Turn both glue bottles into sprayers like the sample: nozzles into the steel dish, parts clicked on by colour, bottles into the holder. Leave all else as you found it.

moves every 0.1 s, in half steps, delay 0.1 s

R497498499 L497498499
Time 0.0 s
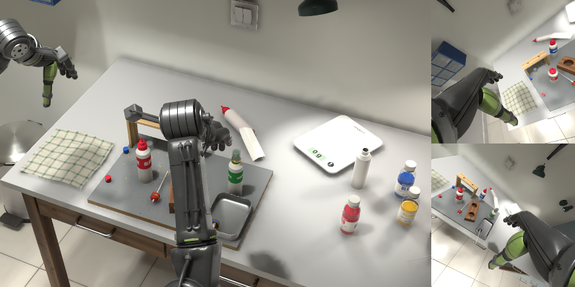C543 R492704459500600501535500594096t515488623i521606624m504606625r487607622l472604602e490705380 L408713534500600500466500406096t515512623i521394624m504394625r487393622l472396602e344710483

Lm500502500
Li498500500m500519499r500511501l500502501
Li496500500m500544485r500542494l502524507
Li495500500m502555462r502563467l506554496
Lm502540456r503550448l507561468
Li498500500r502523457l505538455
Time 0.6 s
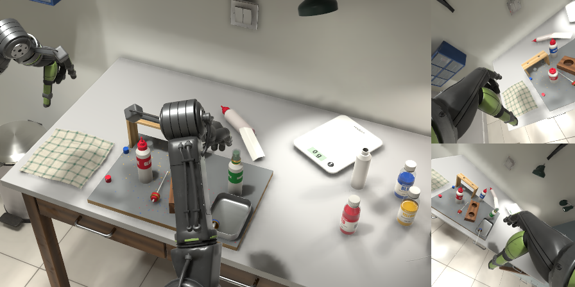C543 R492704459500600501535500594096t515488623i521606624m504606625r487607622l472604602e490706380 L408713534500600500466500406076t515512623i517395624m505448599r488450602l476438605e344710483

Ll501511465
Lm500501494l500500486
Lm500500495r500500498l501500497
Rm500498500 Lr500500498l501500498
Ri498500500m500481499r500489501l500498501 Lr500500498
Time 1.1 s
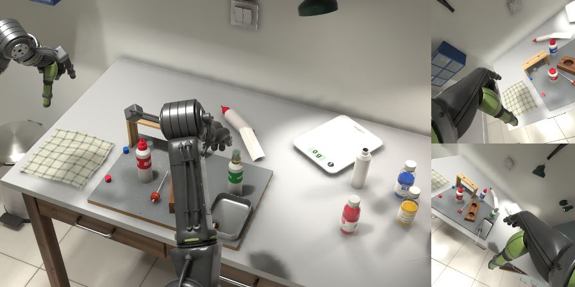C543 R492704459500600501535500594096t515488623i521606624m504606625r487607622l472604602e490706380 L408713534500600500466500406072t515512623i515395624m506457576r490461570l479462563e344710483

Ri496500500m500456485r500458494l502476507 Lr500500498
Ri495500500m502445462r502437467l506446496 Ll500500499
Rm502459456r503450448l507439468
Ri498500500m502483469l505462455 Lr500499499l500499499
Rl501489465
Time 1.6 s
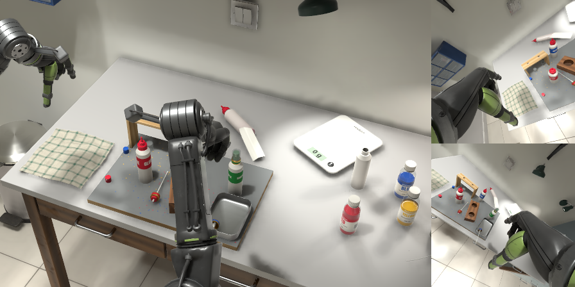C543 R492704459500600501535500594072t515488623i516604624m506545585r490540580l478541586e490706380 L408713534500600500466500406072t515512623i515394624m506456574r490461567l479462561e344710483

Rm500499494l500500486 Lr500499499
Rm500500496r500501495l501500495
R497490499l501501496 L497492499
R496476499l500501497e500482500 L497478499e502480499
R496460499r500500499l500501499e502464499 L497462497e500464500
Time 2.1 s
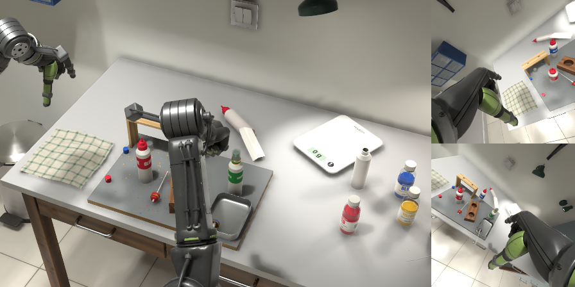C543 R492703459500600501535500594072t515488623i515605624m506544575r490541567l479539560e490705380 L408713534500600500466500406072t515512623i515394624m506456574r490460566l479461560e345709482

R496452499e500456500 L496452499e500456500
R497454499e500458500 L496454499e502456499
R497462499e501462497 L497460499e501462502
R497476499e501476497 L497476499e499476503
hold
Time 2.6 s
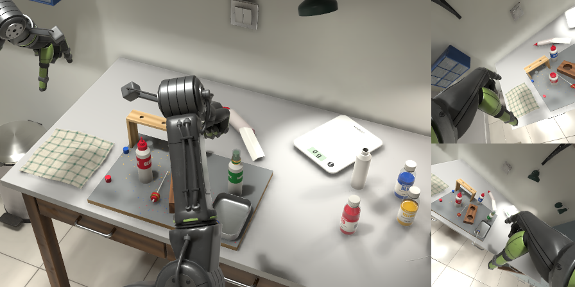C543 R492692459500600501535500594072t515488623i515605624m506544575r490540566l479539560e490694380 L408701534500600500466500406072t515512623i515394624m506456574r490460566l479461560e345698482

hold
hold
hold
hold
B502500498
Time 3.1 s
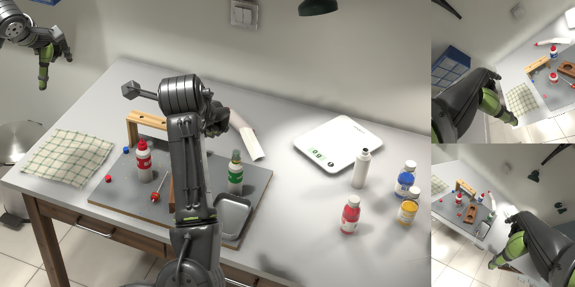C543 R492692459500600501535500594072t515488623i515605624m506544575r490540566l479539560e490693380 L408701534500600500466500406072t515512623i515394624m506456574r490460566l479461560e344697483

B509500492
B519501484
B529501476
B537501469
B544500463
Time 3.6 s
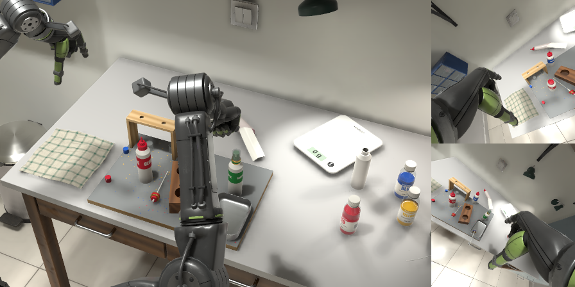C543 R499691460500600501540499592072t515488623i515605624m506544575r490540566l479539560e492693382 L419701539500600500460501408072t515512623i515394624m506456574r490460566l479461560e351697490

B550500458
B554500454
B556500452
B557500451
B556500452
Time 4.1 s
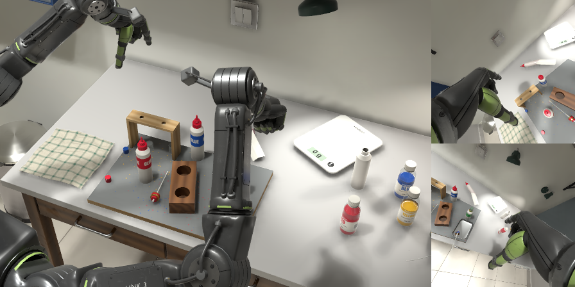C543 R521692463500600501555500583072t515488623i515605624m506544575r490540566l479539560e500693386 L456701555500600500445500416072t515512623i515394624m506456574r490460566l479461560e379697516

B553500455
R494496495 B549500459
B543500463
B535500469
B527500477
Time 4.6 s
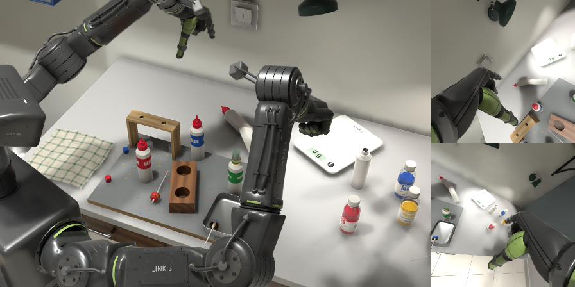C543 R541692462500600501568500574072t515488623i515606624m506544575r490540566l479539560e508693389 L492701563500600500433500426072t515512623i515394624m506456574r490460566l479461560e411697538

B518501485
hold
hold
hold
hold
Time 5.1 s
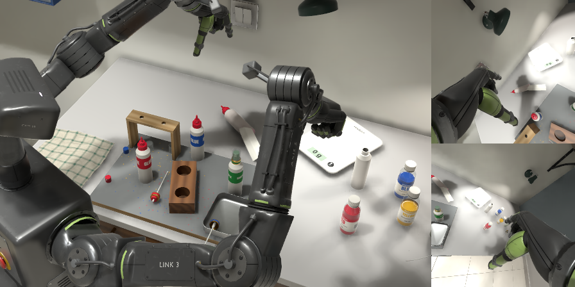C543 R545691461500600501570499571072t515488623i515606624m506544575r490540566l479539560e511693390 L500701564500600500430500428072t515512623i515394624m506456574r490460566l479461560e420697544

hold
hold
hold
hold
hold
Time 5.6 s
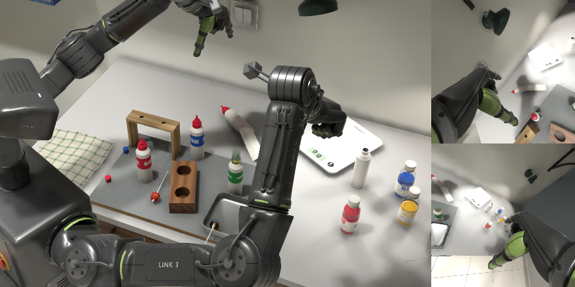C543 R546692461500600501570500571072t515488623i515606624m506544575r490540566l479539560e511693390 L500701564500600500430500428072t515512623i515394624m506456574r490460566l479461560e421697543

hold
R491506511503502501500t500503501i500497501
R486516528507504502500t500512501i500489501
R477526547512508505500i500489501
R467534563517512507500t500512500i500487500
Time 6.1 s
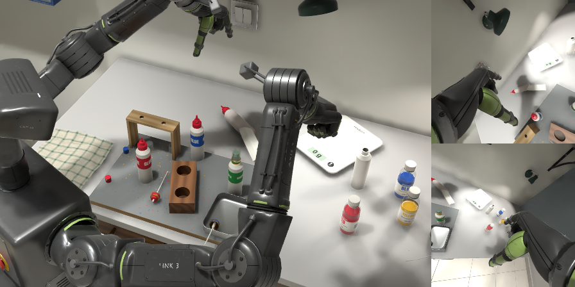C543 R544694464499600503571499570065t515492624i515601625m506544575r490540566l479539560e512694390 L500701564500600500430500428072t515512623i515394624m506456574r490460566l479461560e421697543

R458540574519514509500t500511500i500487500
R455540577522516510500t500509500i500494500
R452538580522516510500t500513500i500488500m500500498r500500499l500500499e506502513
R449536579521514508500t500504500i500496500m500500499r500499500l500500499e505496517
R447536578521514508500t500506500i500493500e507498523
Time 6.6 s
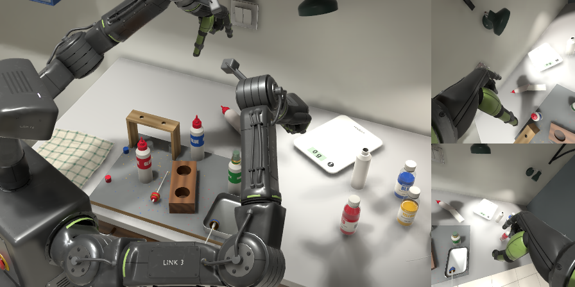C543 R532705487492597523581493558035t515512624i515581625m506544574r490540566l479539559e514696393 L500701564500600500430500428072t515512623i515394624m506456574r490460566l479461560e421697543

R447538578522516510500t500499500i500501500m500500501l500500501e510498531
R447540578522516510500e509496535
R446542576524516509500t500499500r500501500
R447548571524516509500
R448552569522516510500
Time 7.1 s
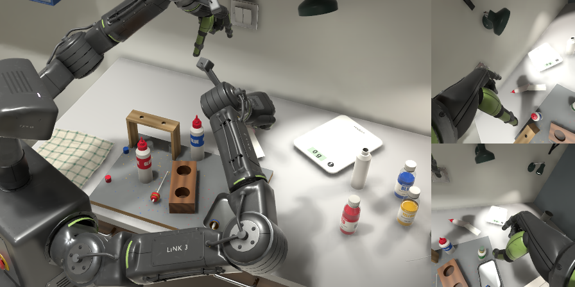C543 R517717508488589544589490544034t515513624i515580625m506544574r490540566l479539560e516695402 L500701564500600500430500428072t515512623i515394624m506456574r490460566l479461560e421697543

R448556567522516510500
R449560564522514510500e509508562
R452568559522514510500e509514567
R455572556522516510500e510524572
R456576554524516509500e510536579
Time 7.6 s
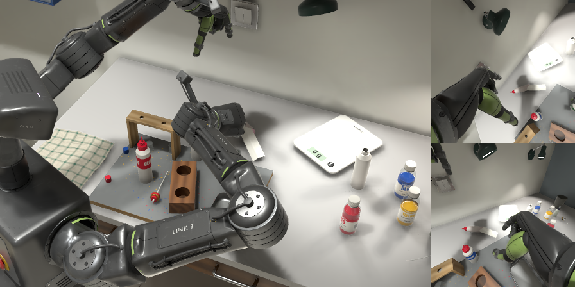C543 R504734526488577563595492529034t515513624i515580625m506544574r490540566l479539560e518697418 L500701564500600500430500428072t515512623i515394624m506456574r490460566l479461560e421697543

R457580551524516509500
R461582548522516510500
R461584544521516508500e504594578
R465582541521514508500e502624565
R469576535519514509500e492636549
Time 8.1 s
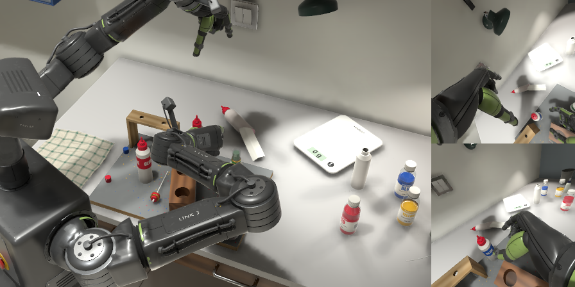C543 R493757540492561578599496514034t515513624i515580625m506544574r490540566l479539560e519714440 L500701564500600500430500428072t515512623i515394624m506456574r490460566l479461560e421697543

R478558524514510506500e487612531
R485536513511506503500e486574517
R494516506e492536507
R498504501
R497498499500500500500
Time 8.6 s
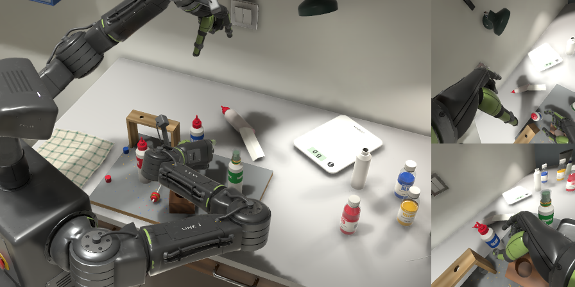C543 R490768546495553585600500507034t515513624i515580625m506544574r490540566l479539560e517738448 L500701564500600500430500429072t515512623i515394624m506456574r490460566l479461560e421697543

hold
R498498501
R499500504
R499504509e495520504
R499508515e492530507
R500510521e492524509
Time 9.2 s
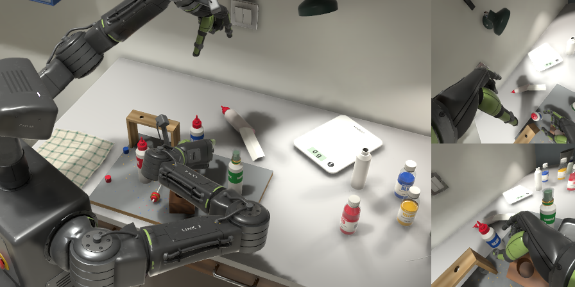C543 R490769547495553585600500507034t515513624i515580625m506544574r490540566l479539560e516740449 L500701564500600500430500428072t515512623i515394624m506456574r490460566l479461560e421697543

R499512523502500499500e487530512
R498514526t500505500i500495500e485540511
R497514524e485536511
R498510520t500505500i500495500e487526511
R498506513t500504500i500495500e490520507
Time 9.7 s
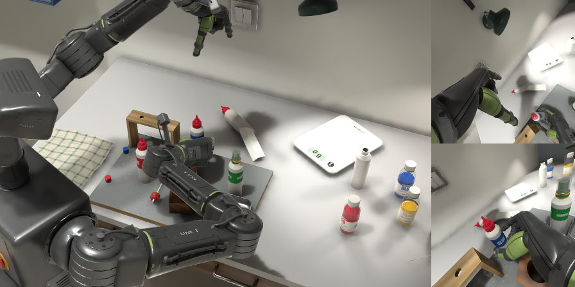C543 R490773554495553585600500507028t515517624i515576625m506544574r490540566l479539560e513749452 L500701564500600500430500428072t515512623i515394624m506456574r490460566l479461560e421697543

R499504509t500504500e492518502
Rt500504500i500495500e494518500
R498498501t500504500i500495500
Rt500504500
Rt500504499i500496499l500500499
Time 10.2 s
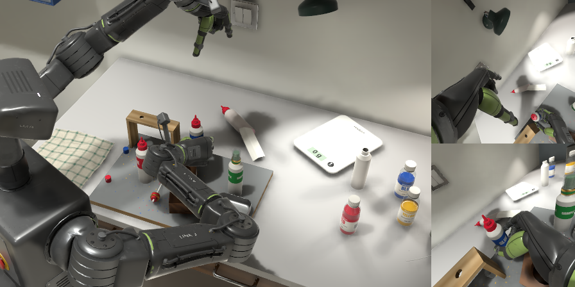C543 R489774556495552585600500507021t515521625i516571626m506544574r490540566l479539560e511754452 L500701564500600500430500428072t515512623i515394624m506456574r490460566l479461560e421697543

Rt501511497i501489497m500500497r500500497l500500498
Rt501519495i502482495l501500497
Rt501520495i502481495m500500497r500500497
Ri502481495m500500497r500500497l501501497
R497496499m500500497r500500497
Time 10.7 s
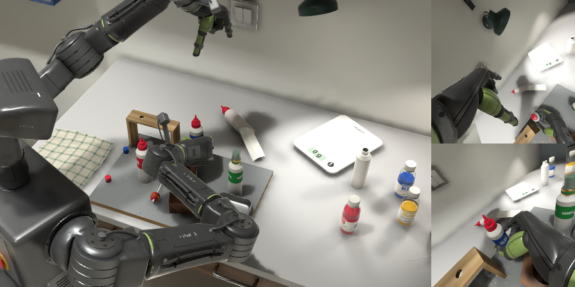C543 R489774556495552585600500507019t515523624i516569625m506544571r490540563l479539557e511754452 L500701564500600500430500428072t515512623i515394624m506456574r490460566l479461560e421697543

R497494499t502520495m500500497r500500497l500500498
Rm500500497r500500497l500500498
hold
Rm500500497r500501497l500501498
hold
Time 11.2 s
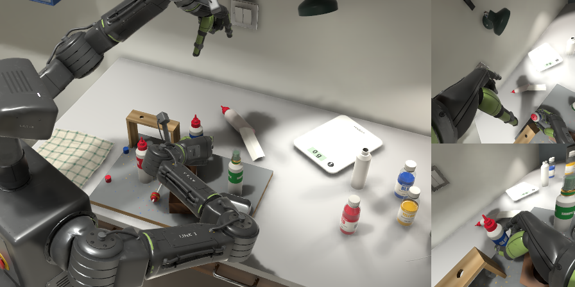C543 R489773556495552585600500507018t515523624i515569625m506544566r491540559l479540554e511753453 L500701564500600500430500428072t515512623i515394624m506456574r490460566l479461560e421697543

R497494499m500500497l500501498 L497502499500502500500t500489501i500511501
R498488494m500501498r499501499 L496512499500508500500
R501482491 L493524498500518500500t500486501i500513501
R508476487 L489536497500532500500t500488500i500513500
R514480485r500501499l500501499 L487544493500542500500t500487500i500513500
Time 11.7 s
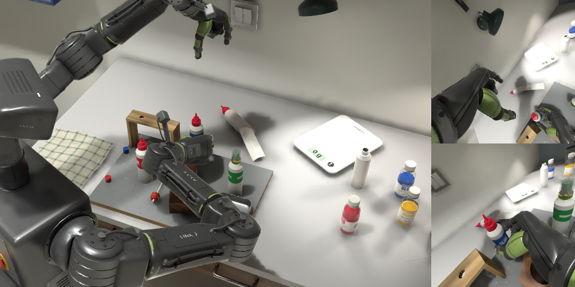C543 R490771554495552585600500507019t515523624i515569625m506545563r490542557l478541551e511753452 L499705564500600500423500436051t515499624i515408625m506456574r490460566l479461560e419700546

R519492486 L486546488500548500500t500488500i500512500
R515504489 L486546483500552500500t500489500i500510500
R508516491 L488546483498554501500t500491500i500505500
R501518496 L488548483498552501500t500498500i500504500
R501512497 L489548485499552498500t500498500
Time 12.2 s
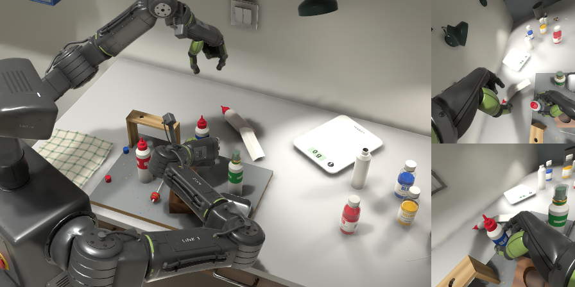C543 R493771552495552585600500507019t515523624i515569625m506545563r490543556l478542551e513753448 L497717560500600501404500474027t515483624i516424625m506457574r490460566l479461560e414715556

R500506500 L489548485500552500500t500498500i500504500l500500499
L491546484498552501500t501487498i501514498m500500498r500500497l500500498
L491546486498552501500t500495499i500505499m501500500r500500499l500500499
L492548488500552500500t500502500i499496500m500500501l500500501
L491550486500554500500r500500501
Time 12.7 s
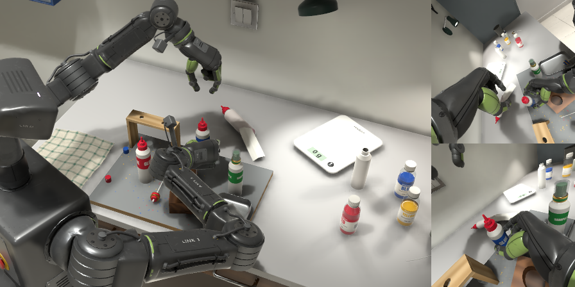C543 R494773552495552585600500507019t515523624i515569625m506545563r490543556l478542551e513754447 L494732556500600500404500528014t516474623i516434624m506457573r490460565l478461559e412726559

L491550486500554500500r500500501
L492546488500552500500
L492544488500548500500
L494536489500540500500e512504490
L496526493500528500500e505494496
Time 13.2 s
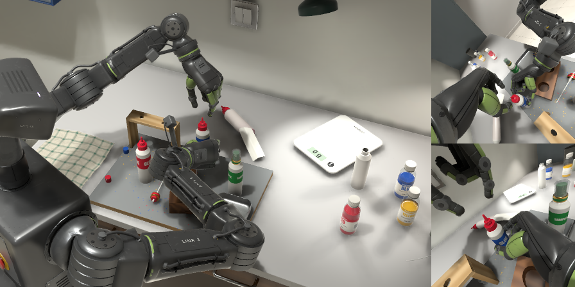C543 R494773552495552585600500507019t515523624i515569625m506545563r490543556l478542551e513754447 L493745553500600500425500566023t515480624i515426625m506457574r490460566l478461560e414733557

L497512497500516500500
L497504499
hold
L497498499502500499500
hold
